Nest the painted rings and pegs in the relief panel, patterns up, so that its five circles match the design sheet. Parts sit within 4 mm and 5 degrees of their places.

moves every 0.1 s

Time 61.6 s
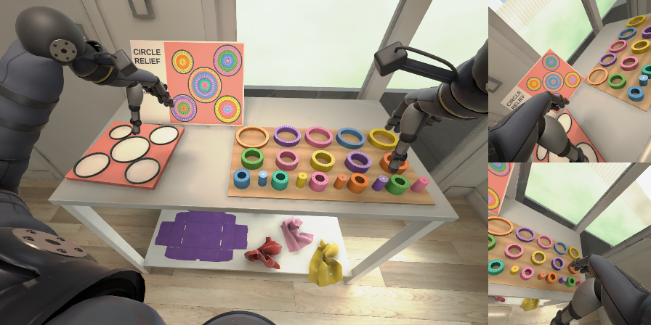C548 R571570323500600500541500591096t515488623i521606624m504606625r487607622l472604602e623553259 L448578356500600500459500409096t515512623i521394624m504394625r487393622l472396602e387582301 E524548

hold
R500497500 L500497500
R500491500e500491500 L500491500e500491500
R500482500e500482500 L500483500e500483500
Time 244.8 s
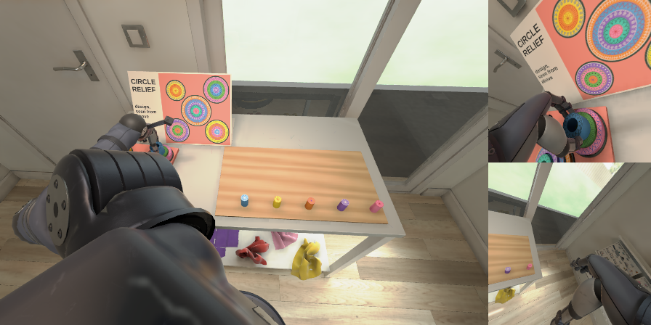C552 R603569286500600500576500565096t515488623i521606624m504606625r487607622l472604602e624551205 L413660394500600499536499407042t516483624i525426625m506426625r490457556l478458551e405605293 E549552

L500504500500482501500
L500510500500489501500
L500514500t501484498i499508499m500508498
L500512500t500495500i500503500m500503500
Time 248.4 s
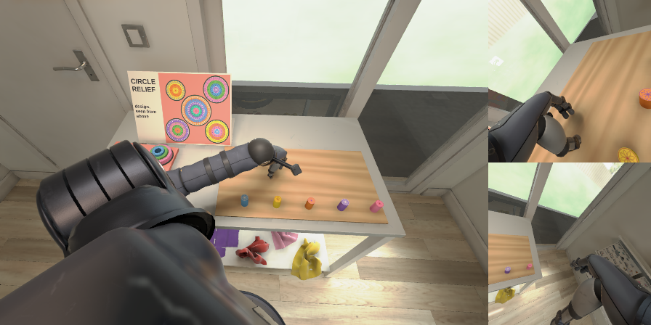C552 R603569286500600500576500565096t515488623i521606624m504606625r487607622l472604602e623551206 L532659361499600500442500419040t515480624i523426625m506426625r490460566l479461560e441622316 E549552

L544500466499516499500
L543500465499516499500
L539499466500515499500
L535499468500514499500
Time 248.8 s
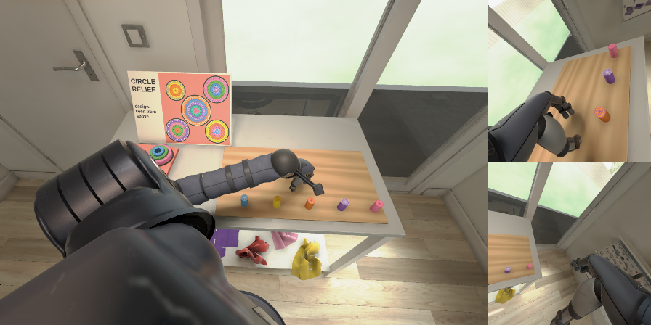C552 R603569286500600500576500565096t515488623i521606624m504606625r487607622l472604602e623551206 L550659346500600500424500434040t515480624i523426625m506426625r490460566l479461560e453626316 E549552

L528499473500511500500
L520500480500508500500e514501502
L510500490
L503500497499502499500
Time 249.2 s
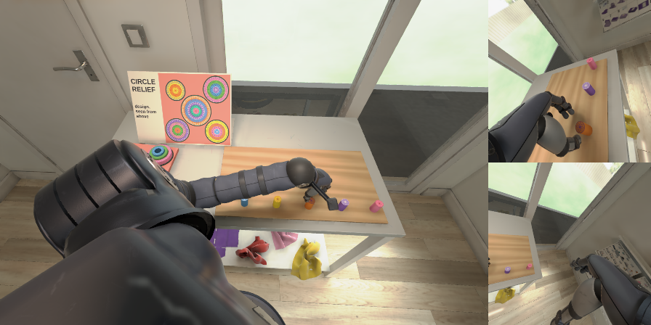C552 R603569286500600500576500565096t515488623i521606624m504606625r487607622l472604602e623551206 L559659338499600501417500444040t515480624i523426625m506426625r490460566l479461560e460627317 E549552

hold
L499500501500500500500
hold
hold
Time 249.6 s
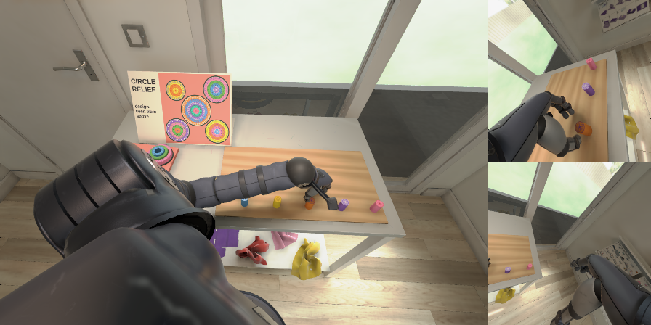C552 R603569286500600500576500565096t515488623i521606624m504606625r487607622l472604602e624551206 L559659338500600500417500445040t515480624i523426625m506426625r490460566l479461560e460627317 E549552

L500508500
L500517500
L500521500
L500518500
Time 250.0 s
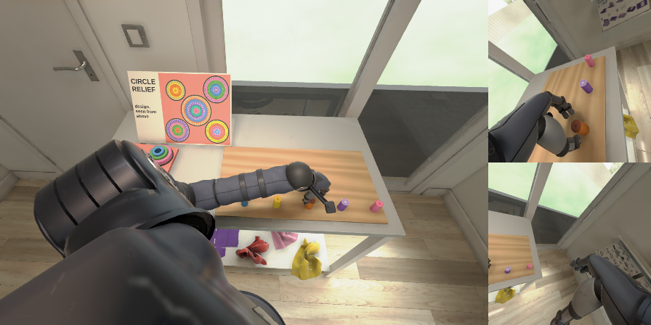C552 R603569286500600500576500565096t515488623i521606624m504606625r487607622l472604602e623551206 L559665338500600500417500445040t515480624i523426625m506426625r490460566l479461560e460627315 E549552

L499511500
hold
L500500500
Lt500496500i500504500m500503500
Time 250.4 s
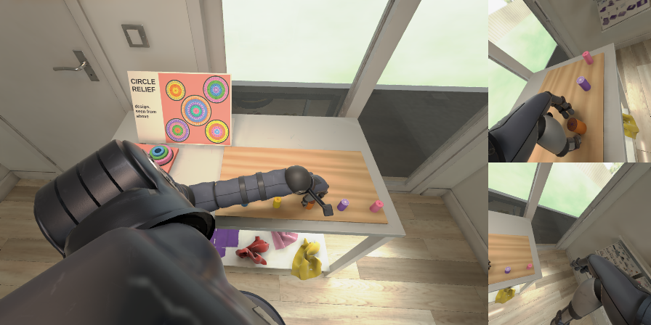C552 R603569286500600500576500565096t515488623i521606624m504606625r487607622l472604602e623551206 L559667338500600500417500445039t515480624i523426625m506426625r490460566l479461560e459628315 E549552

Lt500495500m500504500
Li500505500m500504500
Lt500496500i500505500m500504500
Li500505500m500504500
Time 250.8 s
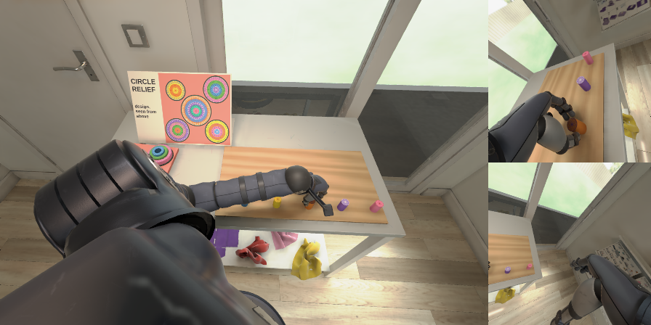C552 R603569286500600500576500565096t515488623i521606624m504606625r487607622l472604602e623551206 L559667338500600500417500445028t515475624i523432625m506431625r490460566l479461560e459628315 E549552

Lt500497500i500505500m500504500
Lt500497500i500505500m500504500
Lt500496500i500505500m500504500
Lt500501500i500499500m500504500
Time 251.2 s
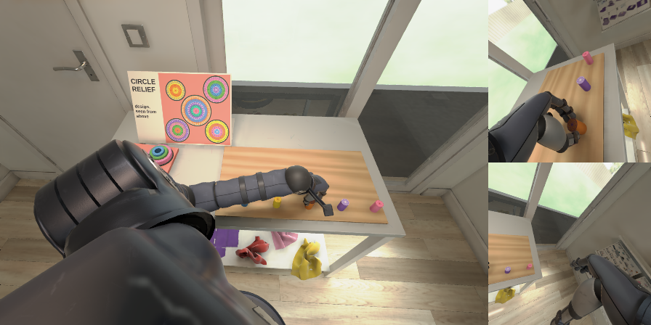C552 R603569286500600500576500565096t515488623i521606624m504606625r487607622l472604602e623551206 L559667338500600500417500445022t515473625i524436626m506436625r490460566l479461560e459628315 E549552

L500499500i500499500m500504501
L500498500t500499499i500502499m500499500
L500494500t500491498i500505499m500501499r500500499l500500499
L499488500t500488498i499507499m500503498r500500497l500500497
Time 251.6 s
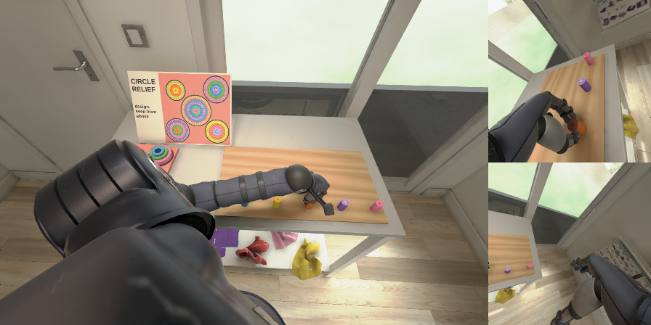C552 R603569286500600500576500565096t515488623i521606624m504606625r487607622l472604602e623551206 L559666337500600500417500445020t515472624i524437625m506437625r490460566l479461559e459628315 E549552

L499482500t501491499i499505499m500503499l501500497
L500480500t501491498i499507498m500504498r500500497
L500487500t502490497i499508497r500500497l501499498
Lt502489497m500504498l501500498
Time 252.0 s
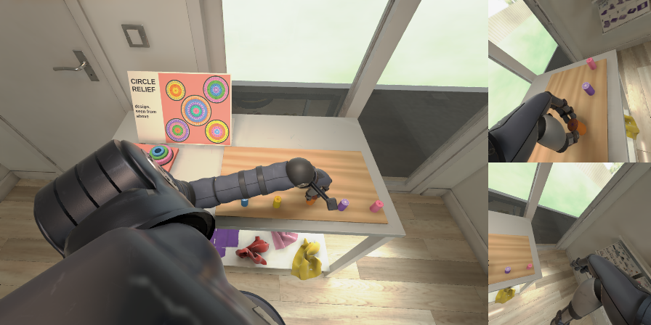C552 R603569286500600500576500565096t515488623i521606624m504606625r487607622l472604602e623551206 L559659338500600500417500445019t515472624i524437625m506438624r490460562l479460556e460627317 E549552

Lr500500497l500500498
Lr500500497l500500498
L499500501
L490499509500497500500t502488497r500499497l500499498
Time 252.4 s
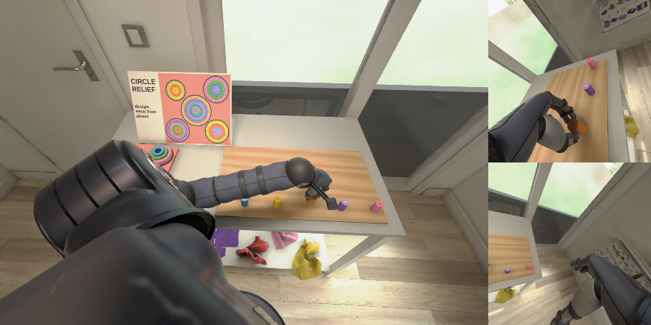C552 R603569286500600500576500565096t515488623i521606624m504606625r487607622l472604602e623551206 L558659338500600500417500444019t515472624i524437625m506438624r490460559l479460553e460627317 E549552

L479499520499493500500
L468498529499490499500
L461497535500488499500r500499499l500499499
L457497536500487500500
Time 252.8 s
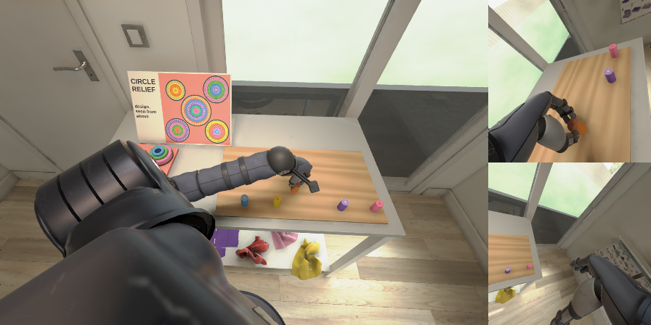C552 R603569286500600500576500565096t515488623i521606624m504606625r487607622l472604602e624551205 L544658351501600499427500432019t515472624i524437625m506438624r490459557l478459552e450624318 E549552

L456497535500487500500
L456497534500487500500r499499499
L455497533500487500500
L453497531500487500500
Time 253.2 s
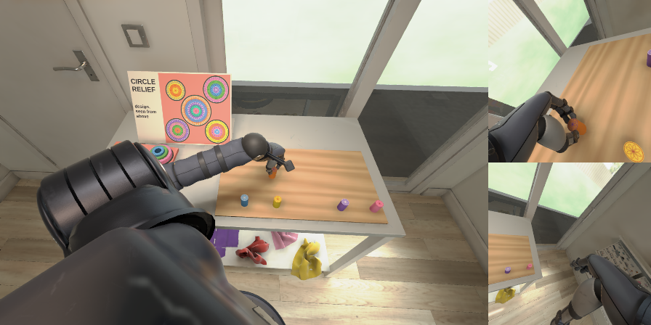C552 R603569286500600500576500565096t515488623i521606624m504606625r487607622l472604602e623551206 L525657366502600499441500419019t515472624i524437625m506438624r490458556l478458551e436619318 E549552

L452497529500487500500
L451497527500487500500
L450497525500487500500
L449497523499487500500e472483492
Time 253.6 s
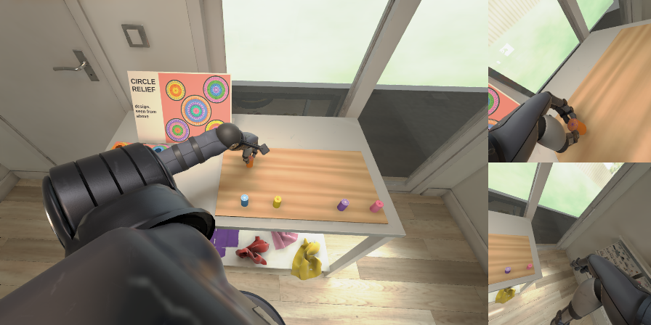C552 R603569286500600500576500565096t515488623i521606624m504606625r487607622l472604602e623551205 L504656377503600499458500409019t515472624i524437625m506438624r490458556l478458551e423612315 E549552

L448497521500488501500
L447497519500488500500
L446498516500487500500t503487497i498508498r500499500
L446497513500487500500t503488497m500503499
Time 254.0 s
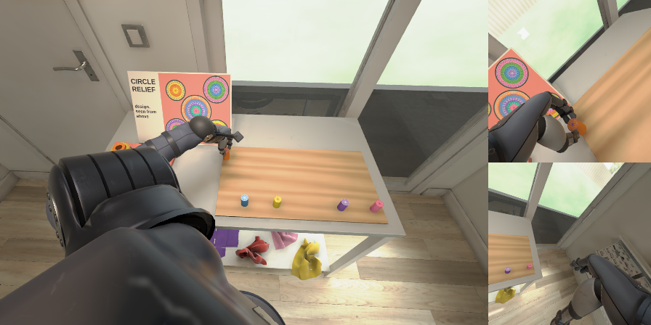C552 R603569286500600500576500565096t515488623i521606624m504606625r487607622l472604602e624551205 L481655385503600499475500403019t516471624i524437625m506438624r490458556l478458551e413606310 E549552

L445497510500488500500t503487496m500504499
L444497508500488500500t502485496i498510497
L444498505500488500500i498511497m499505499
L445498502500488500500t501489497i499509497m499503499
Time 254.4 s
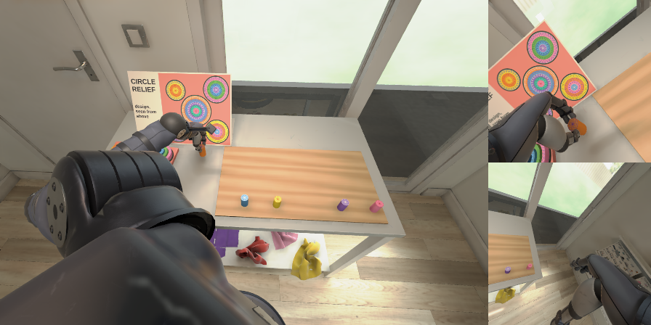C552 R603569286500600500576500565096t515488623i521606624m504606625r487607622l472604602e624551205 L457653388504600500493500400018t516471624i523437626m506439625r490457556l478458551e406603300 E549552

L444497500500488501500
L444497497500489501500e488491477
L445497494500489500500e488491476
L445497491500488500500t501488497e490493475
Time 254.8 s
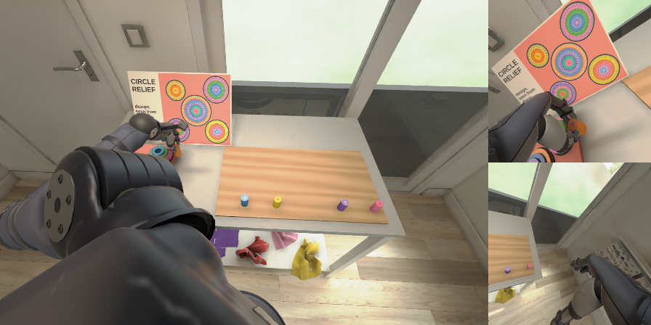C552 R603569286500600500576500565096t515488623i521606624m504606625r487607622l472604602e623551205 L436652387504600500507500400018t516471624i524437625m506439625r490457556l478458551e401600289 E549552

L445497490500488500500e494496474
L446498487500489500500e502506473
L446500485500489500500e505510473
L447500482500489500500e509513474
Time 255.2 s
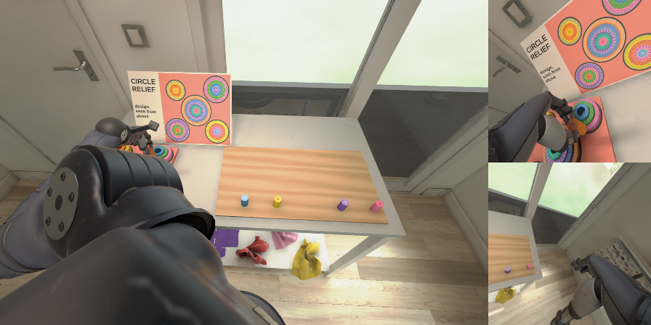C552 R603569286500600500576500565096t515488623i521606624m504606625r487607622l472604602e624551206 L410651381505600501526500404018t516471624i524437625m506439625r490457556l478458551e400601278 E549552

L447500480500489500500t502486496i498510497m500504498e506508477
L449501479500489500500t502485496e503502479
L449500477500490500500e506506481
L449500475500490500500t501489497i498508497m501502499e507506482
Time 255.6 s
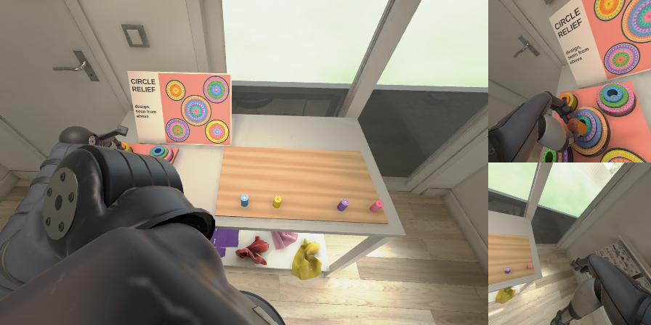C552 R603569286500600500576500565096t515488623i521606624m504606625r487607622l472604602e624551206 L388651371506600502541499409018t516471624i524437625m506439624r490457556l478458551e403604269 E549552

L451501474500490500500t501488497i498509497e502500483
L454500475500490500500t501489497e504501487
L458500476500491500500e507506490
L468502480500493500500t501488497e506505492
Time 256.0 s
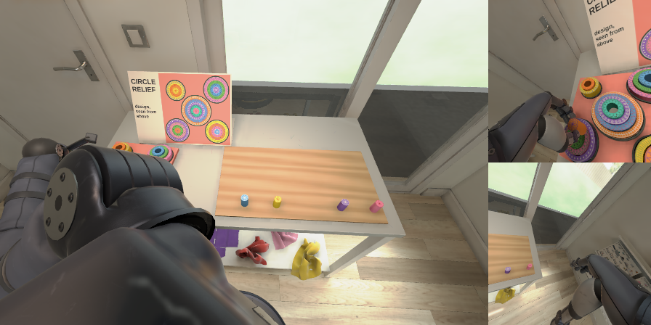C552 R603569286500600500576500565096t515488623i521606624m504606625r487607622l472604602e624551206 L369652360506600503553499415019t515471624i523437625m507438624r490457556l478458551e405605263 E549552

L478503485501495500500t501489497
L488502492
hold
hold
hold
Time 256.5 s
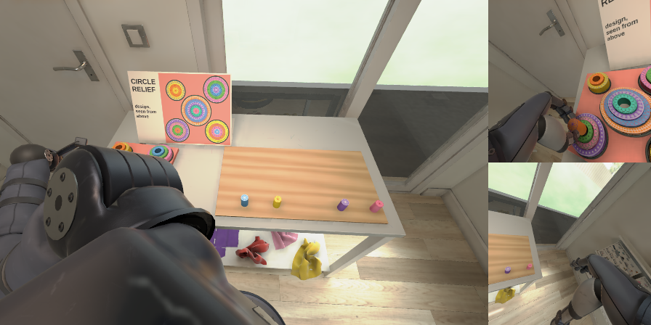C552 R603569286500600500576500565096t515488623i521606624m504606625r487607622l472604602e623551206 L364652358506600504556500417019t515471624i523437625m507438624r490457556l478458551e405606261 E549552

L500500500
L500501500
L500503499500500501500
L500505499
L499505500500498501500
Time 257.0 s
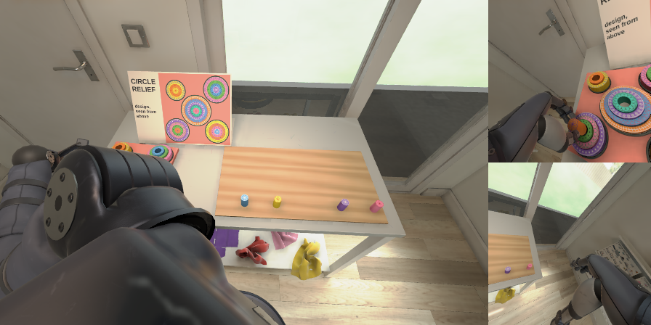C552 R603569286500600500576500565096t515488623i521606624m504606625r487607622l472604602e624551206 L364654357505600504556500417019t515471624i523437625m507438624r490457556l478458551e406606261 E549552

L499504500500496501500
L500503500500490500500
L501503499500484500500
L501503499500481500500
